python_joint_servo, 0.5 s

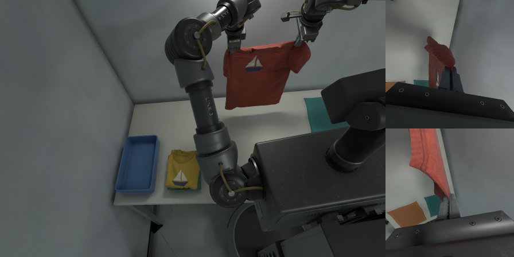R joints 138 12 -118 90 -71 26 -97, 589 -145 501, 33 -5 -94, 93 -14 34, 2. L joints 133 10 -116 79 -70 28 60, 627 115 501, 33 -5 -94, 93 -15 33, 4. Torso joints 799. Base. Camera -120 300 1074, 56 4 -83, -13 -98 -14
right.servo_j([2.402, 0.215, -2.068, 1.576, -1.243, 0.461, -1.695])
right.gripper.move(0.002)
left.servo_j([2.315, 0.171, -2.030, 1.372, -1.225, 0.485, 1.053])
left.gripper.move(0.004)
torso.move(0.799)
base.move(0.000, 0.000, 0.000)

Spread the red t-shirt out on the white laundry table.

right.servo_j([2.348, 0.196, -2.114, 1.472, -1.206, 0.427, -1.775])
right.gripper.move(0.000)
left.servo_j([2.258, 0.123, -2.066, 1.240, -1.187, 0.469, 1.001])
left.gripper.move(0.005)
